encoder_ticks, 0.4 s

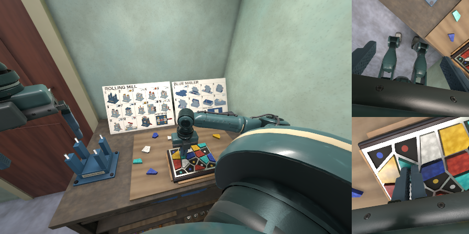R joints 23 69 -33 123 70 -93 74, 347 -326 65, 0 0 -100, -52 -86 -1, 5. L joints 112 21 -85 94 -68 101 -104, 414 44 336, 0 0 -100, 0 -100 0, 110. Torso joints 409. Base. Head -41 35. Camera 95 -57 534, 62 -54 -57, -66 -75 0
2310,2837,1676,3451,2842,985,2885,5,3325,2290,1082,3114,1273,3201,860,110,409,0,0,2048,1581,2446

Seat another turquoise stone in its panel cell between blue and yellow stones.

2308,2839,1676,3453,2841,986,2886,8,3326,2290,1083,3114,1274,3201,861,110,408,0,0,2048,1582,2446
